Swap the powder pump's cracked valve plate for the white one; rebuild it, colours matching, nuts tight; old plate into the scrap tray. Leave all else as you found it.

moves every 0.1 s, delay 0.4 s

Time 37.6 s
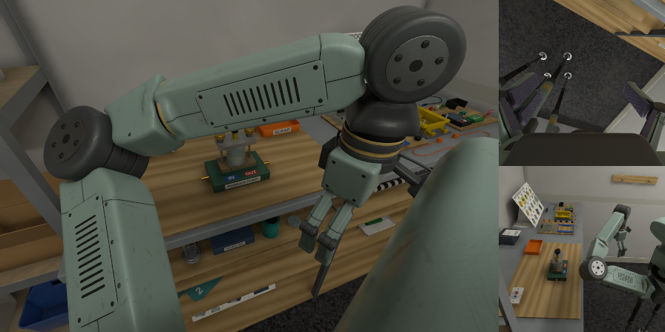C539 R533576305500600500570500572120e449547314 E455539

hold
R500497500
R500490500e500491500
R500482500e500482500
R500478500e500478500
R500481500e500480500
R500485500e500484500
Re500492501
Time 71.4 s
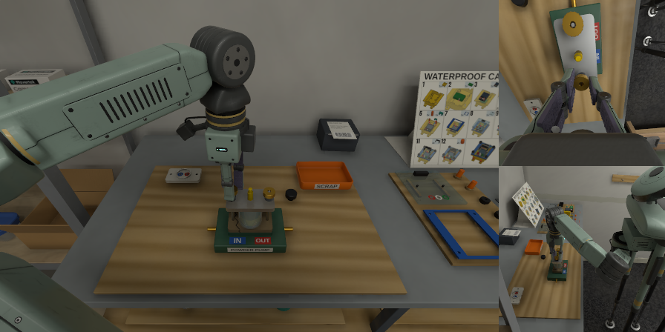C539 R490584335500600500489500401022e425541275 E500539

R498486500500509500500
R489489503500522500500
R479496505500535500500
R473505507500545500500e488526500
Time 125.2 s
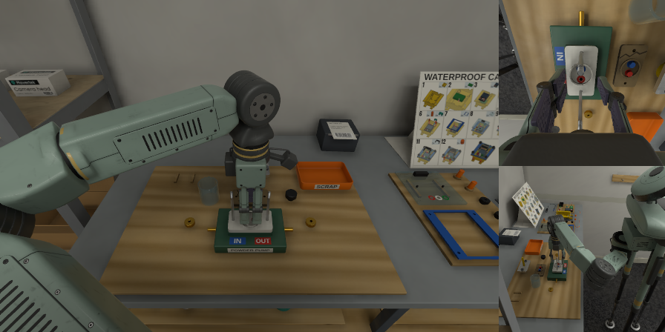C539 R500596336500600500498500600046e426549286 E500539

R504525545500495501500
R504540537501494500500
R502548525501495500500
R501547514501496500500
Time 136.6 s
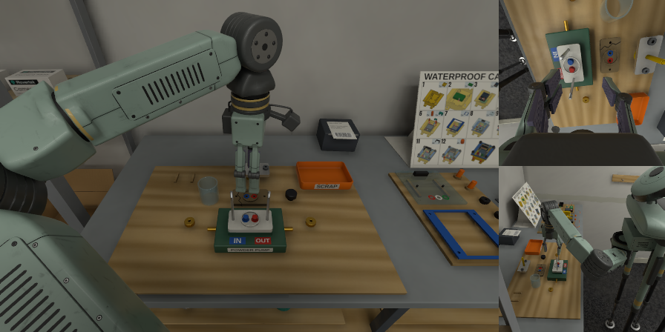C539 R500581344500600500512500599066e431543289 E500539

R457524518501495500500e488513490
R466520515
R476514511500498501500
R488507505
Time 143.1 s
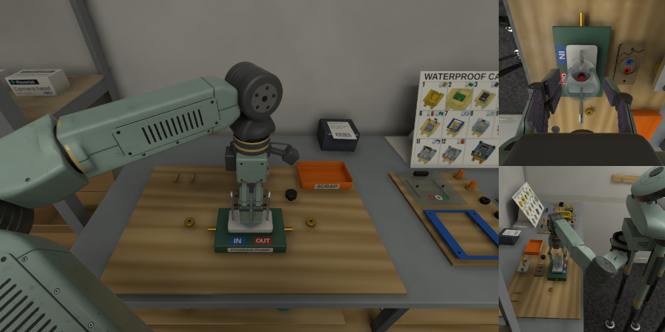C539 R500595335500600500500500600066e426548286 E500539

R502496547
R502501552
R502502555
R502504554
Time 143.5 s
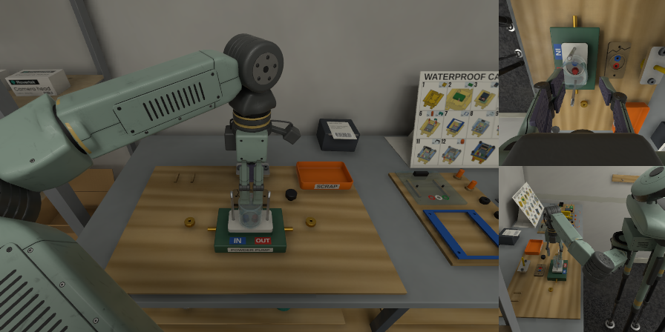C539 R500586341500600500500500600051e429545288 E500539

R502505553
R502505553
R501505545
R501504533
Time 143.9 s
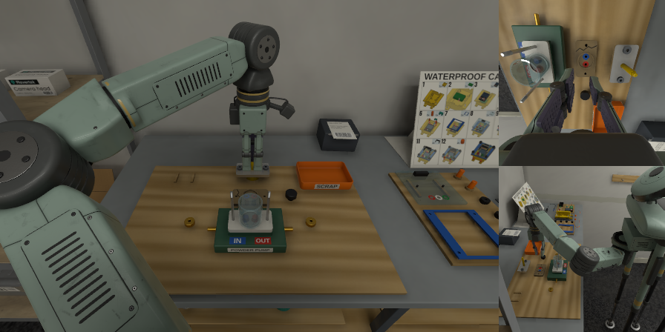C539 R501586363500600499500501600024e438545300 E500539

R501502520
R500501509
hold
hold
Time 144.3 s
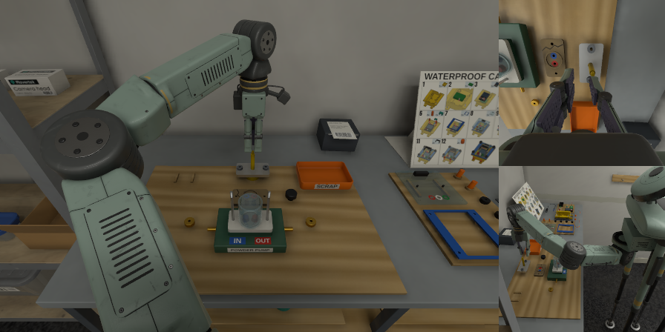C539 R502588384500600498499502600024e449548312 E500539

hold
R500507500
R500515500
R500522500
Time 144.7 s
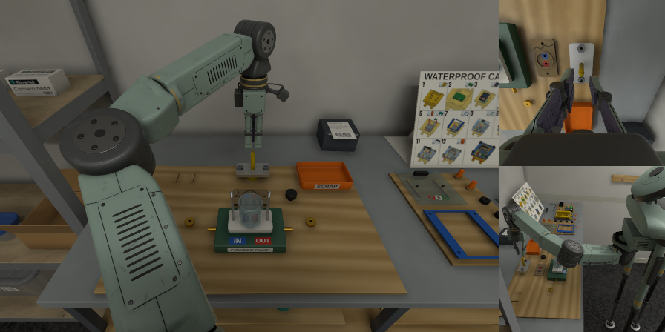C539 R502589387500600499500501600024e453549315 E500539

R500526500
R500522499
R500515500500500500476
R500507500
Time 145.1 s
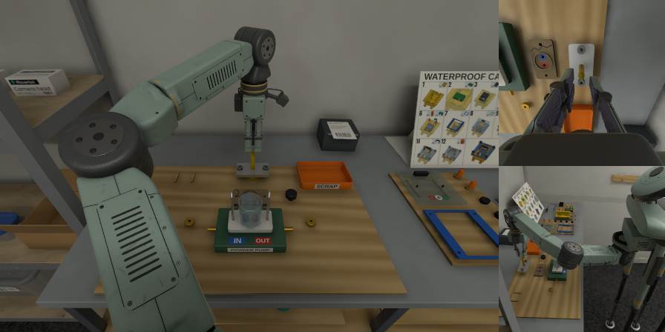C539 R502593387500600500500500600024e452550315 E500539

R500503500
hold
hold
hold
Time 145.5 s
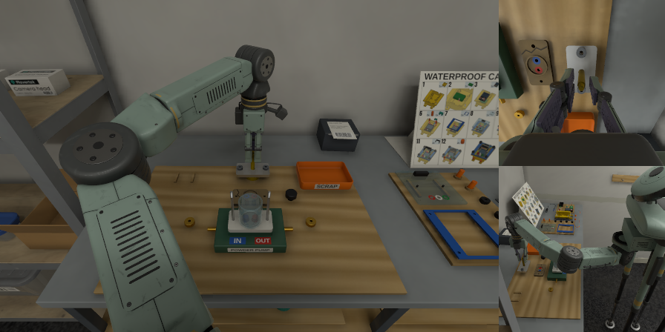C539 R502601387500600500500500600022e450554315 E500539

hold
hold
R500491499
R500481495
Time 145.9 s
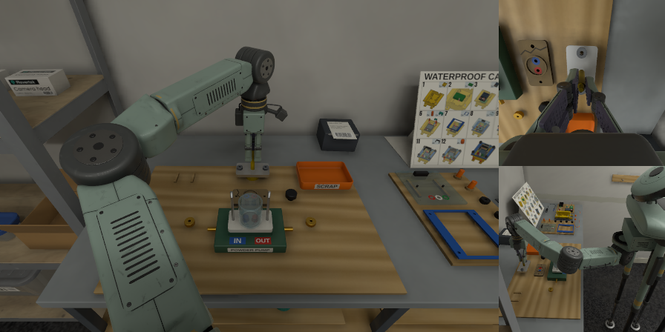C539 R502601387500600500500500600010e450554315 E500539

R499470484
R498466472
R498464464
R498466459500500500500
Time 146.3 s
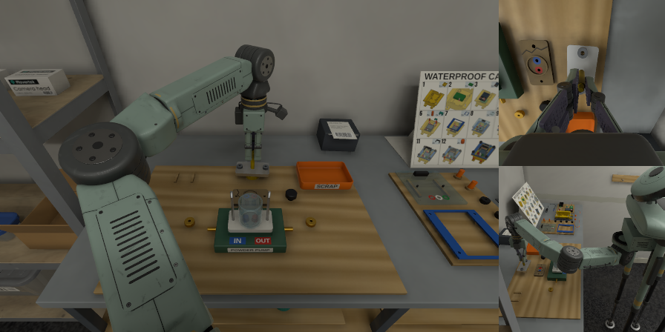C539 R502599387500600500500500600009e450554315 E500539

R498466456
R498469456
R498471455
R498474453
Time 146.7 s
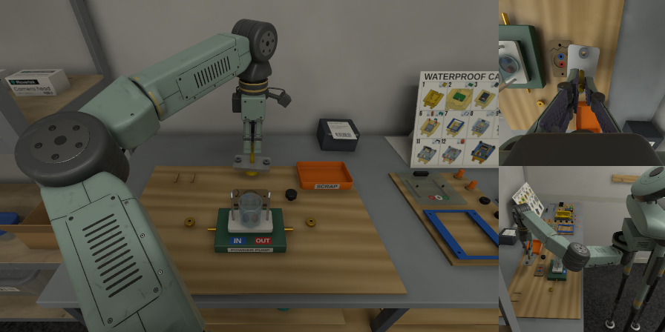C539 R501585374500600501500499600009e446547309 E500539

R498482452e485489471
R499489453e485492471
R499495461e488496478
R500498473e491500486
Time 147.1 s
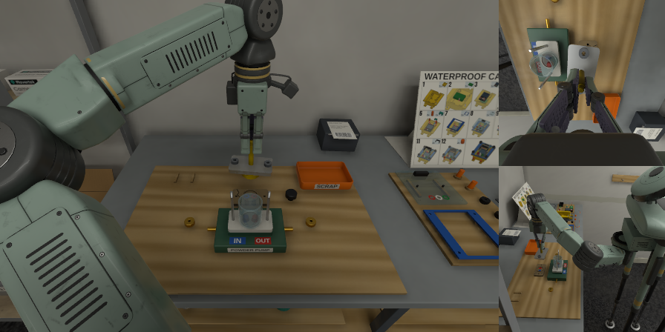C539 R500572355500600501500499600009e439539297 E500539

R500500486e495500493
R500500496
hold
hold
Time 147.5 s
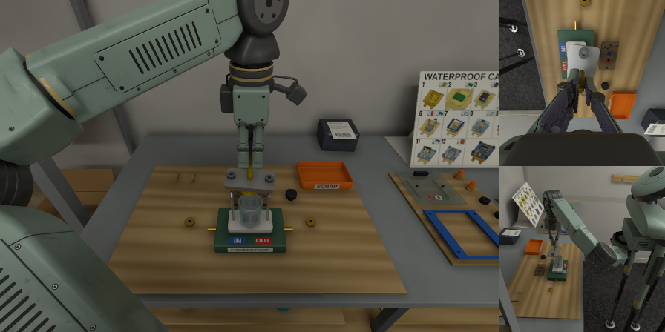C539 R500568337499600501500499600009e433536286 E500539

hold
R500503500500494500500
R500507500500489499500
R500508500500492499500
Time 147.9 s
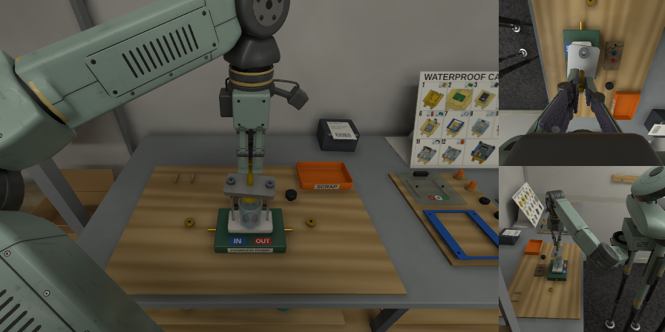C539 R500568335500600500500500600009e432536284 E500539

R500508500
R500508500
R500507500
R500506500
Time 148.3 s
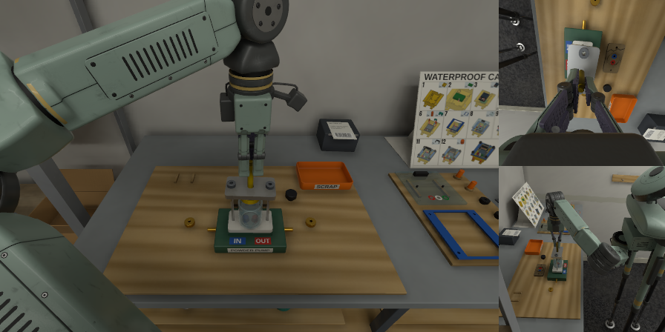C539 R500570335500600500490500600009e431536283 E500539

R500505500
R500503500
hold
hold
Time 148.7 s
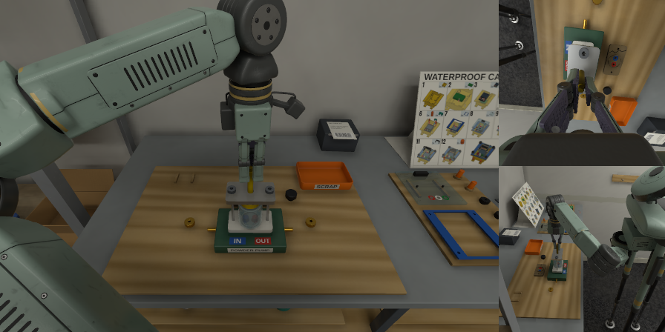C539 R500574335500600500489500599009e431537283 E500539

hold
R500507500
R500515500
R500523500
R500525500
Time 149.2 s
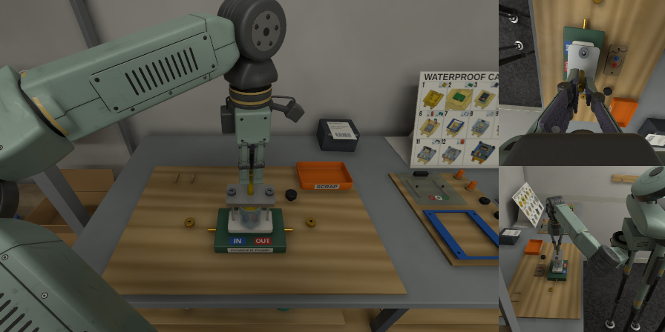C539 R500575335500600500489500599009e430538283 E500539

R500522500
R500515499
R500508499
hold
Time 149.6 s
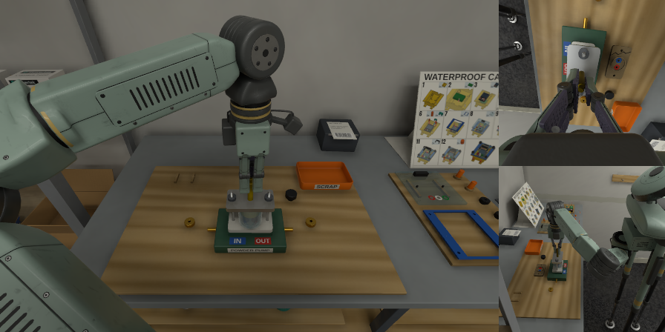C539 R500582335500600500489500599009e429540283 E500539

hold
R500501500500500500515
hold
hold
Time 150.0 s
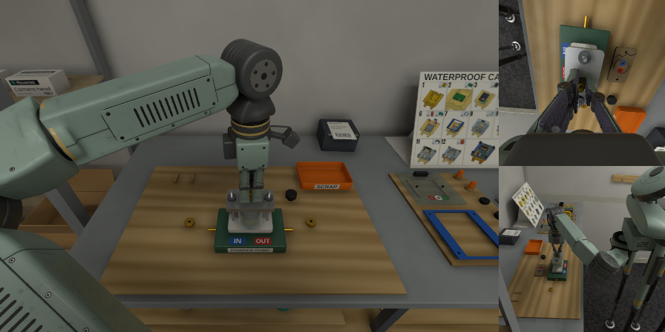C539 R500588335500600500489500599009e427543284 E500539

hold
R500499500
hold
R500494500
R500485500
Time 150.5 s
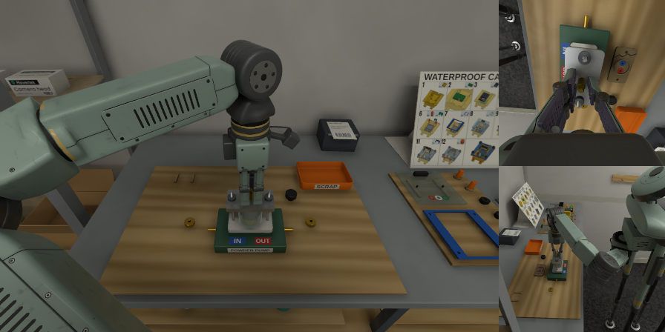C539 R500588335500600500489500599022e427543283 E500539

R502478501500498500509
R506477501500495500500
R516485503500488500500e512494514
R531497505500480500500e518501528
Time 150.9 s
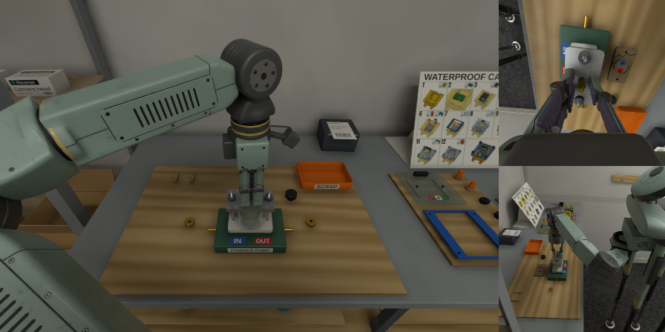C539 R500587335500600500489500599024e427543283 E500539

R542510507500474500500e523502535
R547518508500470500500e527507540
R548524507500468500500e529513542
R546529507500467500500e529511536
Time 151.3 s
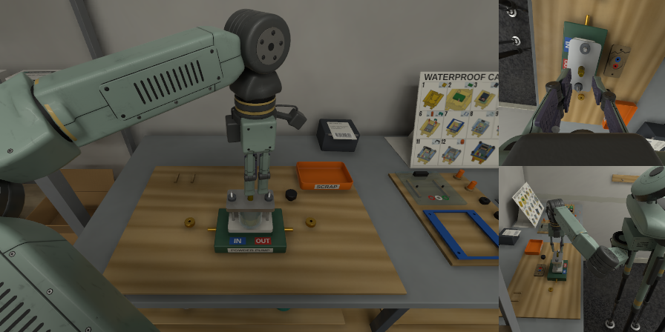C539 R503579336501600501480500598033e431539286 E500539

R541535506500467500500e526514532
R532541505501469499500e519517525
R521540503501473499500e511523520
R511533502500479499500e504523514
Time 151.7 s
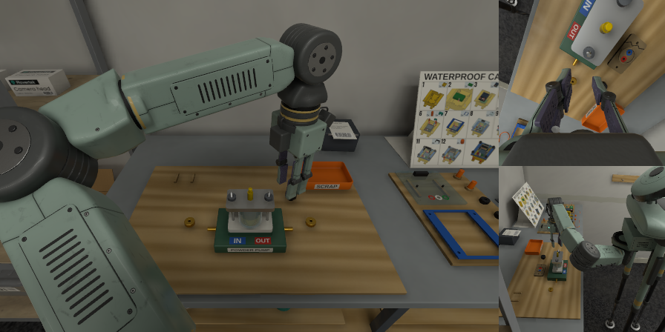C539 R522585339500600500441500581033e442542302 E500539

R504521501500487499500e500514506
R501509500e499505501
hold
hold
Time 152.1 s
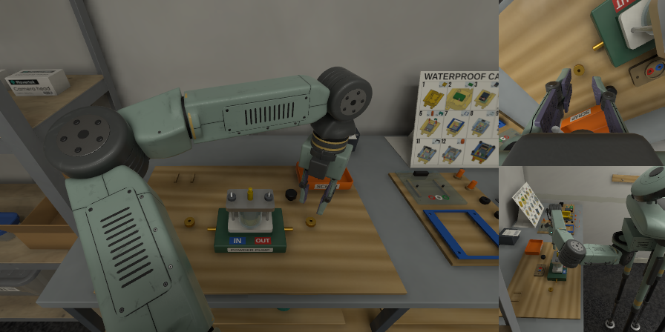C539 R537601341499600500412499547033e451549314 E500539

R499506500
R499513500
R499519500
R500521500
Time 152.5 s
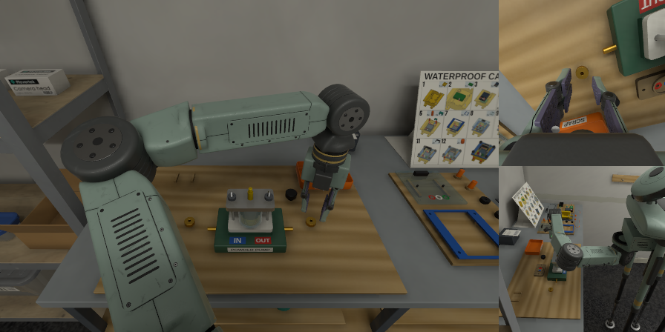C539 R538606341500600500407500537033e451552316 E500539

R500518500
R500512499500500500481
R500506500
R500503500
